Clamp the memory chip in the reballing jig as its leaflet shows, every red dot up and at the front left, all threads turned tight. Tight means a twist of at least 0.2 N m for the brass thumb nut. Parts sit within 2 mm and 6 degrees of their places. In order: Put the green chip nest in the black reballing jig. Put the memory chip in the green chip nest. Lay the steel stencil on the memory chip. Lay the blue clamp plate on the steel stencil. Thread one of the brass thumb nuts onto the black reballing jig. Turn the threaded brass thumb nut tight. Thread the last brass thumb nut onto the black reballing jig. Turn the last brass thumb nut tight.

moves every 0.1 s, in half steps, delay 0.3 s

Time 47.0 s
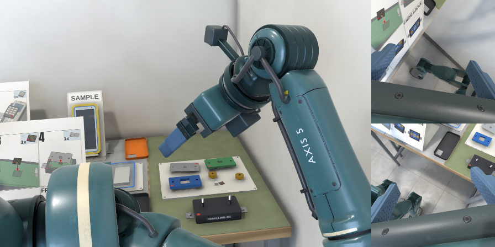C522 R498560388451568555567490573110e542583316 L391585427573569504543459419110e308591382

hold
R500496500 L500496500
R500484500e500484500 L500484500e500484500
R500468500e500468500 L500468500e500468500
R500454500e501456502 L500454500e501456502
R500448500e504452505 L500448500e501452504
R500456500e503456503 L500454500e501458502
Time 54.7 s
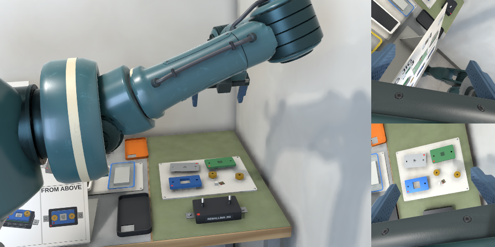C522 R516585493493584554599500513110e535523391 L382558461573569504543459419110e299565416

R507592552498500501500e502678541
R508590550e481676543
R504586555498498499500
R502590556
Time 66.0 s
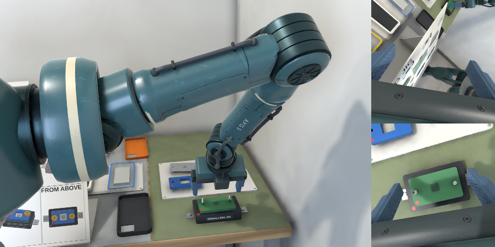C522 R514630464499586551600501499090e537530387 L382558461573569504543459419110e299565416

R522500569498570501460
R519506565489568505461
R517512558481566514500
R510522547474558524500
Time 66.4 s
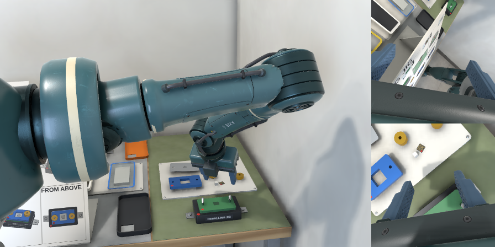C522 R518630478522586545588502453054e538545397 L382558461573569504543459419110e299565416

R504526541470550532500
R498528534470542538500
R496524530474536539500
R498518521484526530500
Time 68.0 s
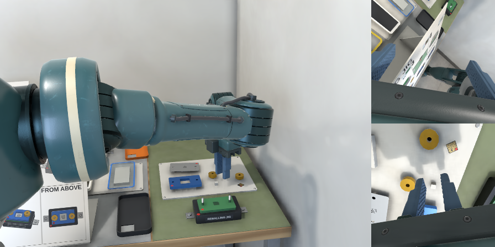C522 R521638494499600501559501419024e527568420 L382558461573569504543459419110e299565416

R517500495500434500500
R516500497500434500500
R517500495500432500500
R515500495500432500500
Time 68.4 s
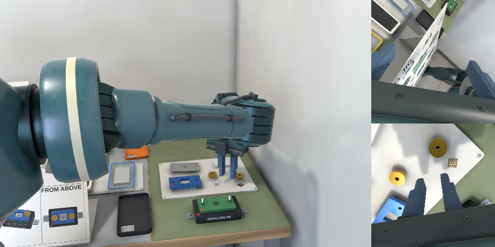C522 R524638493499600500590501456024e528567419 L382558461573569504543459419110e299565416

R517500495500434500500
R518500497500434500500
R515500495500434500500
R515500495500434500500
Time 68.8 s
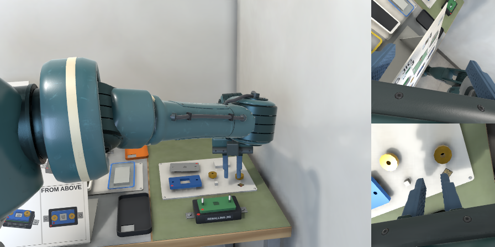C522 R528638492500600501600500503024e529567418 L382558461573569504543459419110e299565416

R515500495501438502500
R513500496499446502500
R510500497500460500500
R504500501500474500500
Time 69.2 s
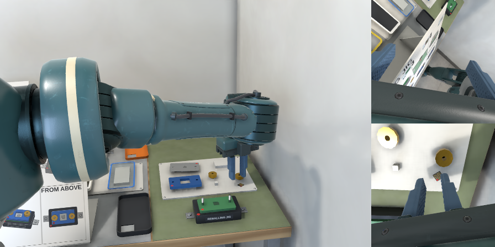C522 R531638491499600501588500548024e529566417 L382558461573569504543459419110e299565416

R502500499500486500500
R500500500
hold
hold
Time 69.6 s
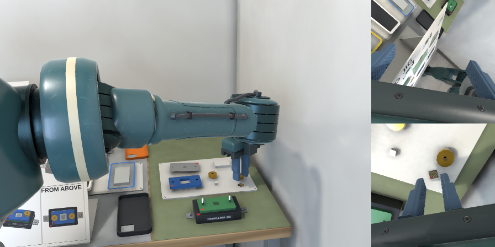C522 R533638491499600501575501566024e529566417 L382558461573569504543459419110e299565416

R500516500
R502532501
R501538502500498500500
R500530500
R499516498
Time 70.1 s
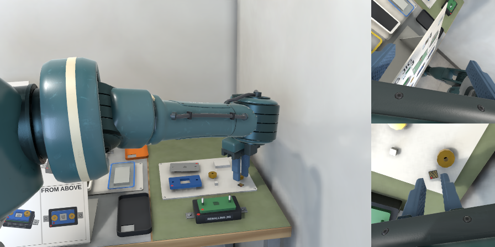C522 R533641491499600501575500566024e529567418 L382558461573569504543459419110e299565416

R499508498
hold
hold
R499508498500500500488
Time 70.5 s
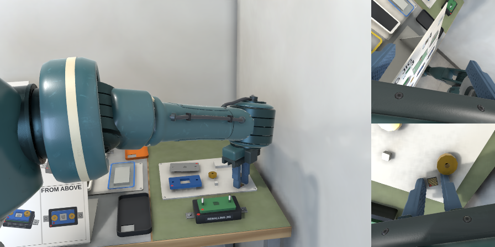C522 R533645491499600501575500567024e528569418 L381558461573569504543459419110e299565416

hold
hold
hold
R500494500
R500468500500500500497
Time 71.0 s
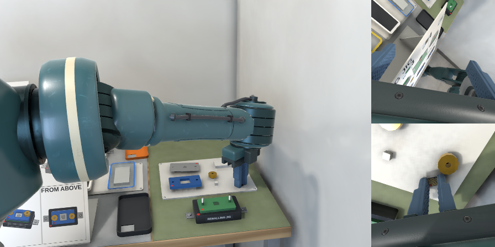C522 R533645491499600501575500567014e528569418 L381558461573569504543459419110e299565416

R496438493500504500500
R488424481500512500500
R489450483500510500500
R496482493
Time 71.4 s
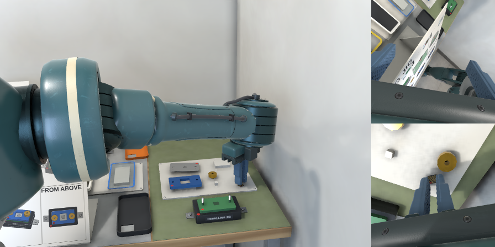C522 R533638490499600501575500566011e530566417 L382559461573569504543459419110e299565416

hold
R500502500500500500513
R503510503500498500500
R507526510500494500500
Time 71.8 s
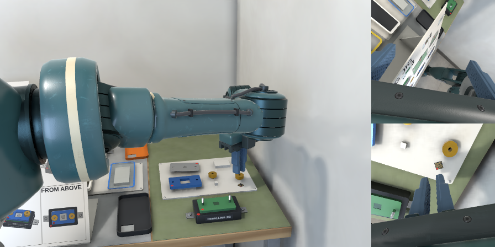C522 R531632488499600501578500563011e532562414 L382558461573569504543459419110e299565416

R509532516500492500500
R508530512500494500500
R504516507500496500500
hold
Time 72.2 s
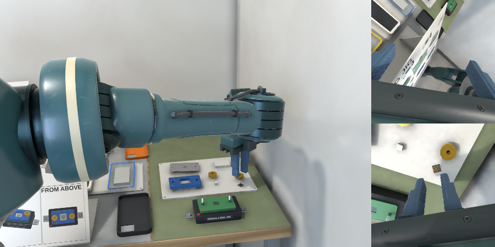C522 R532636490499600501576500565024e530565416 L382558461573569504543459419110e299565416

R501500502
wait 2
R500512500
R500528500
R499536498
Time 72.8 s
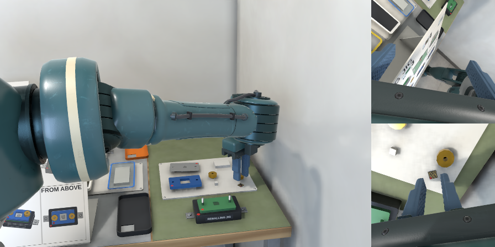C522 R533638491499600501575500567024e529566417 L382558461573569504543459419110e299565416

R499534498
R502522499
hold
hold
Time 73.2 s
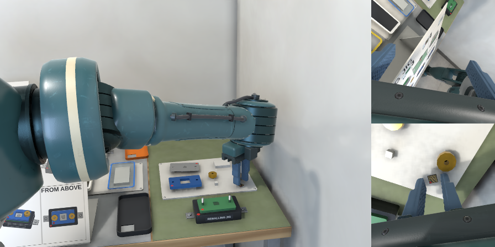C522 R533644491499600501575500567024e528568418 L382558461573569504543459419110e299565416

R500508500500498500488
hold
hold
hold
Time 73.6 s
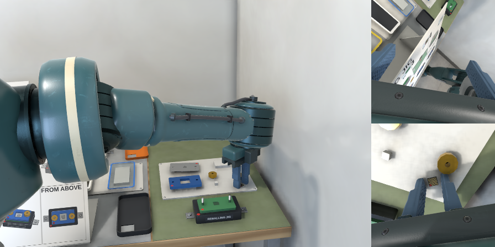C522 R533645491499600501575500567024e528569418 L381558461573569504543459419110e299565416

hold
R500490500
R500464500498500501497
R493434492500506500500
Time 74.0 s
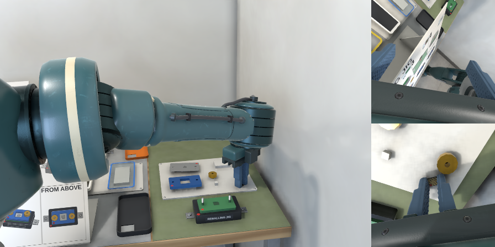C522 R533645491499600501574500567014e528569418 L381558461573569504543459419110e299565416

R484422475500514500500
R477442465500520500500
R485476477
hold
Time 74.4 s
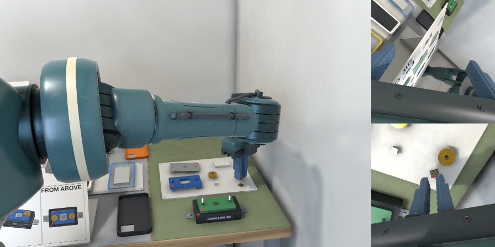C522 R531633488499600501577500564011e531563414 L382558461573569504543459419110e299565416

hold
R508520512500494500513
R515536523500488500500
R516540527500486500500
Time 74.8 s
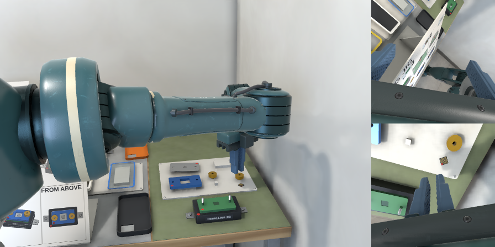C522 R530630486499600501581501559011e533560411 L382558461573569504543459419110e299565416

R513532521500488500500
R507518510
R503506503
hold
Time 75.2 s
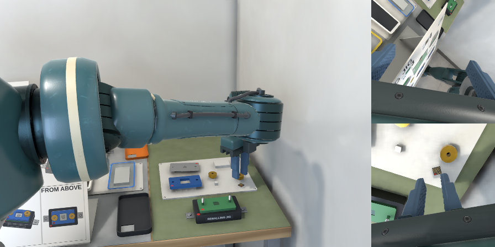C522 R532638490499600500575501566024e530566417 L382558461573569504543459419110e299565416

hold
R500516500500498500500
R502532499
R500538500500498500500
R500532500
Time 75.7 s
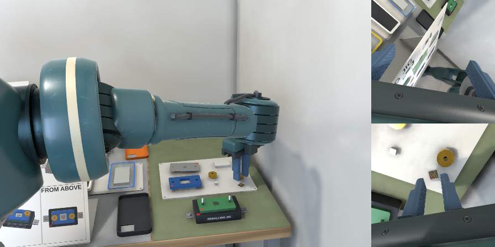C522 R533638491499600501575501566024e529567417 L382558461573569504543459419110e299565416

R500518500
hold
hold
R500508500500500500489
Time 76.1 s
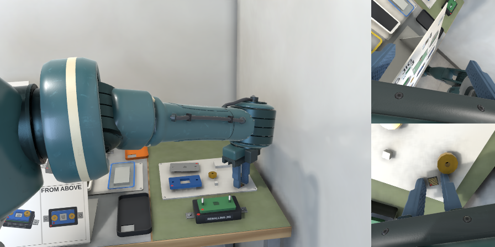C522 R533645491499600501574500567024e528569418 L381558461573569504543459419110e299565416

hold
hold
hold
R500508500500500500497
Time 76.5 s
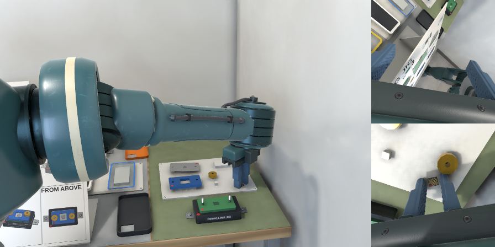C522 R533645491499600501574500567014e528569418 L381558461573569504543459419110e299565416

hold
hold
R499508498500498500496
R499508498500498500508
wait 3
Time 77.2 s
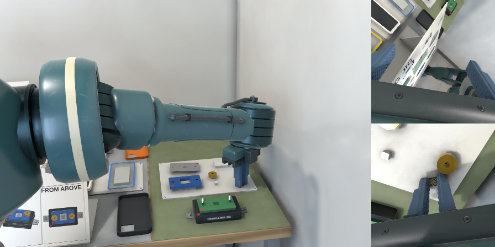C522 R533645491499600501574500568014e528569418 L381558461573569504543459419110e299565416

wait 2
R500506500
R500504500
R498502501
R498500501
hold
R500498500
R500496500
R500494500
R500490500
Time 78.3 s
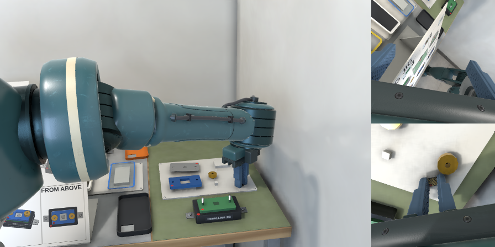C522 R533645491499600501574500568014e528569418 L382558461573569504543459419110e299565416

R500480500
R500474500
R500480500
hold
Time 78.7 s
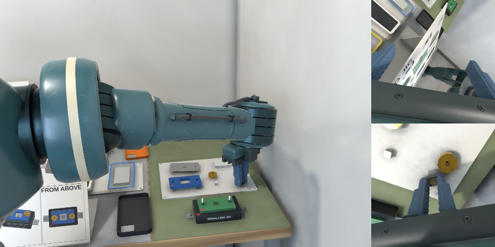C522 R533642491499600501574500568014e529568418 L382558461573569504543459419110e299565416

hold
hold
R499472496500504500500
R493446490500508500500
R480446466500518500500
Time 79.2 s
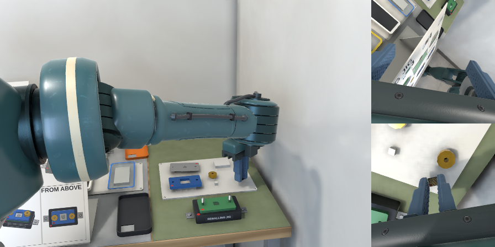C522 R533640491499600501574500568014e529567417 L382558461573569504543459419110e299565416

R465468444500530500500
R457488433498538501500
R454498430499540502500
R454502430501540502500
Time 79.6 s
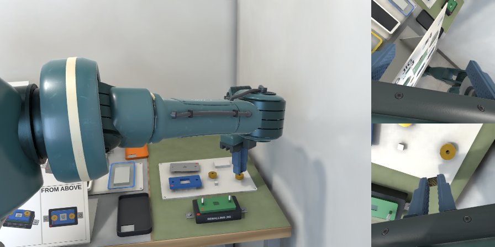C522 R530631486499600501580500560014e534559410 L382558461573569504543459419110e299565416

R456502429500538500500
R457502433498538501500
R462504440498534501500
R472512454498526501500
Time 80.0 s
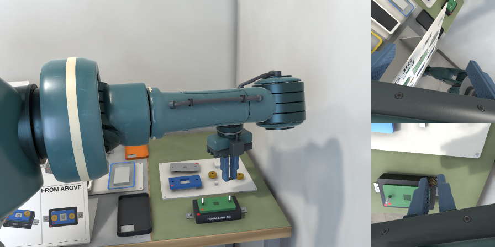C522 R521630471499600501594500535014e538549400 L382558461573569504543459419110e299565416

R483522470500518500500
R492530486
R496532495
R500520500
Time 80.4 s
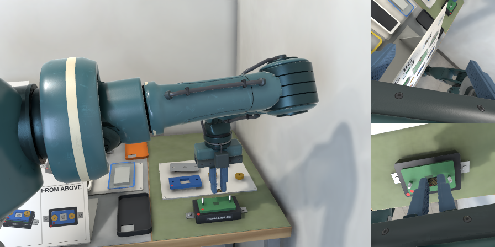C522 R513632460499600500599501514014e538544396 L382558461573569504543459419110e299565416

hold
R500500500
hold
hold
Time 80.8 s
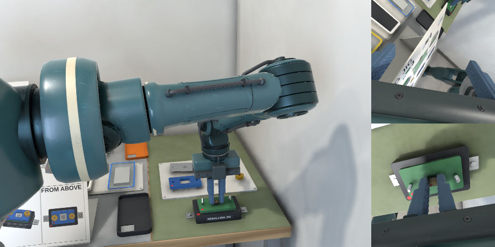C522 R513637459499600501599500512014e538545397 L382558461573569504543459419110e299565416

R500502500
R498504501
R498504501
R500504500
hold
R500502500
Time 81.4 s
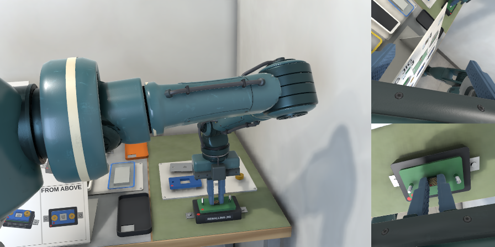C522 R512637459499600501599501512014e538546398 L382558461573569504543459419110e299565416

hold
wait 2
R501500502501500502500
R501498502
R502500499
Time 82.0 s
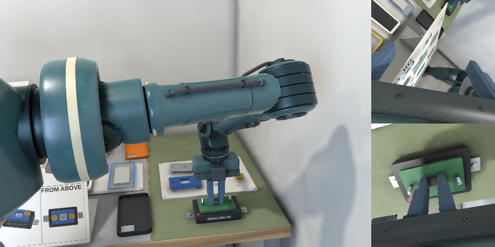C522 R513638459499600501599501512014e538546398 L382558461573569504543459419110e299565416

hold
hold
hold
R500500500500500500510
hold
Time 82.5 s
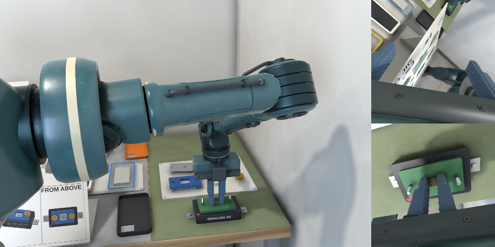C522 R513638459499600501599501512014e538546398 L382558461573569504543459419110e299565416

hold
hold
R500492500
R500476500
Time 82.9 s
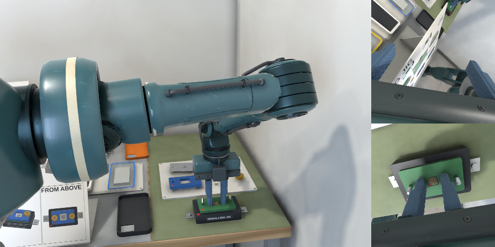C522 R513638459499600501599501512024e538546398 L382558461573569504543459419110e299565416

R498466501
R498468501
R500480500
hold
R500498500
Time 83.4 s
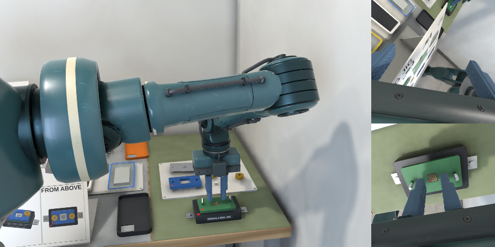C522 R513633459499600501599501512024e538543396 L382558461573569504543459419110e299565416

hold
hold
R492500523498484501540
R484500551498466501540
R474502574500448500540
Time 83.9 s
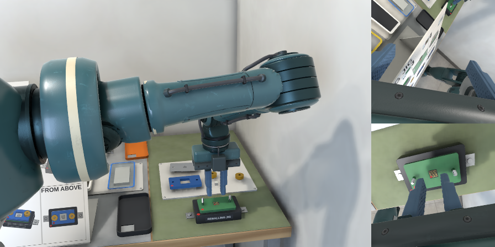C522 R513631459499600501599501513024e539543396 L382558461573569504543459419110e299565416

R468500591499438498537
R466498598499432498500
R466498598500432500500e459564579
R466500598502430499500e451550581
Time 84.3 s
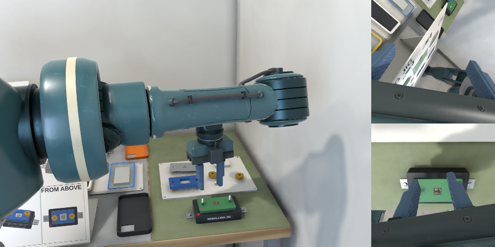C522 R508631473499600500590501544051e536556406 L382558461573569504543459419110e299565416

R466500598502430499500e443544582
R466504596500432500500
R466510596502432499500
R468522591502436499500
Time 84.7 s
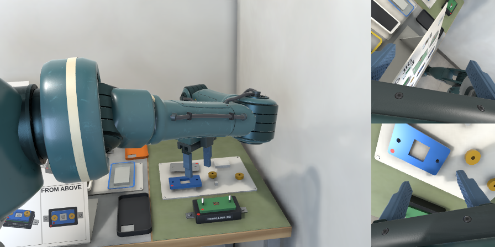C522 R501631493499600500557501582070e526568423 L382558461573569504543459419110e299565416

R474532581502444499500
R482532559502458499500
R489524539502470499500
R495514518
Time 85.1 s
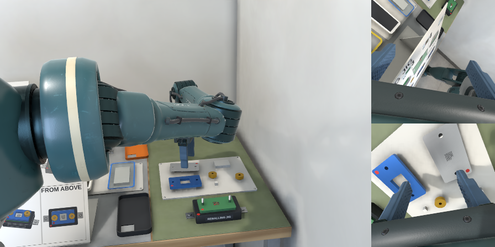C522 R494635512499600500515501599070e509573439 L382558461573569504543459419110e299565416

hold
R502500501500500500500
hold
hold
